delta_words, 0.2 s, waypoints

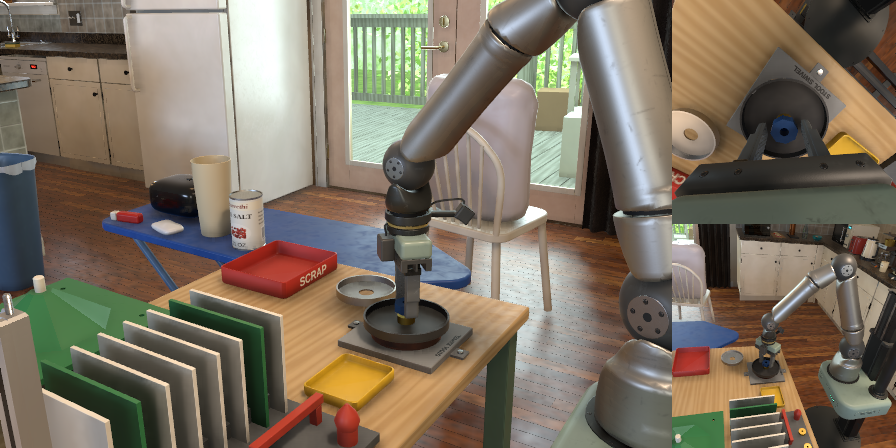R 101 466 1005, -1 100 0, 15 0 -99, 48. Base. Camera 533, -1 32 95, 100 2 0

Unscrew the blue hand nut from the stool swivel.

R near 1 cw 27 B500500500
